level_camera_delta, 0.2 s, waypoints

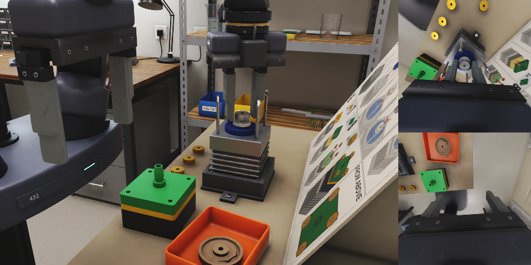R -105 124 324, 0 100 0, -36 0 -93, 96. L 69 173 534, 0 100 0, 98 0 19, 31. Camera 301, 0 37 93, 100 0 0

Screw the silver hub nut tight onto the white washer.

R500500500 L500501500500431499469
